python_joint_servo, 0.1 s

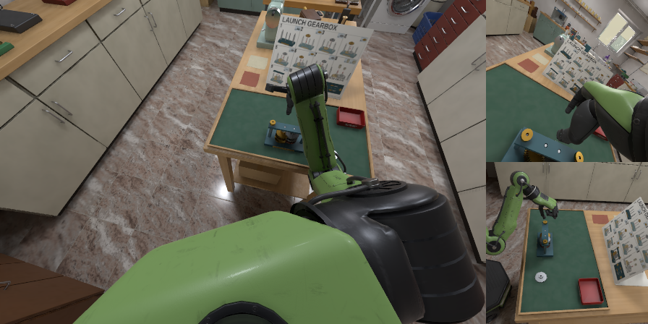R joints 21 25 128 -114 35, 493 -314 202, 8 -7 -99, 80 -60 10, 23, tips 15 21 125, 15 73 125, 6 44 74, -10 40 66. Torso joints 685. Base. Camera 110 -18 639, 43 -13 -89, -29 -96 0
arm.servo_j([0.369, 0.438, 2.228, -1.986, 0.609])
arm.gripper.move(0.023)
arm.move_thumb(0.015, 0.021, 0.125)
arm.move_index(0.015, 0.073, 0.125)
arm.move_middle(0.006, 0.044, 0.074)
arm.move_ring(-0.010, 0.040, 0.066)
torso.move(0.685)
base.move(0.000, 0.000, 0.000)

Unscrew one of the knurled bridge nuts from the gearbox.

arm.servo_j([0.369, 0.439, 2.228, -1.986, 0.609])
arm.gripper.move(0.022)
arm.move_index(0.015, 0.073, 0.126)
arm.move_middle(0.006, 0.043, 0.075)
base.move(0.000, 0.000, -0.091)
